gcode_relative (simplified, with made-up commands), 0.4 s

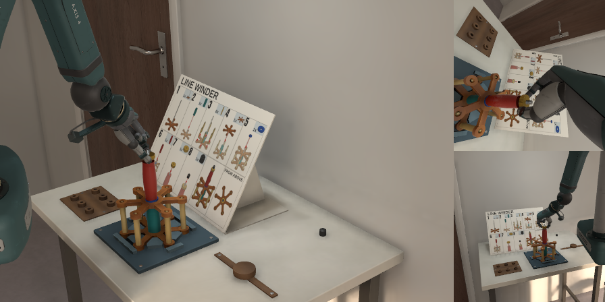R 407 318 974, 47 -10 -87, 24 97 2, 13, tips 15 26 124, 15 65 125, 7 43 71. Camera 184 -971 1538, 28 87 -40, 95 -31 -3

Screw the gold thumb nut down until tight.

G91 G1 X2.4 Y-0.8 Z1.4 A9.2 B27.0 C-33.8 S0.0
M100 (index) 0.0 -1.2 -0.3
M100 (middle) 0.1 0.2 -4.0
